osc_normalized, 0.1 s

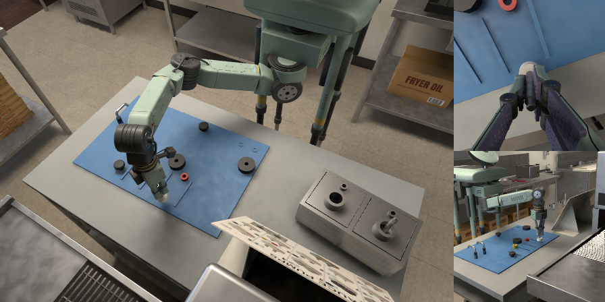R 779 -154 992, 0 0 -100, 34 94 0, 9. Base. Camera 1031 275 1774, -49 -33 -81, -50 86 -5

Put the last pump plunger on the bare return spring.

[0.000, 0.000, 0.000, 0.000, 0.000, 0.000, 1.00, 0.000, 0.000, 0.000]
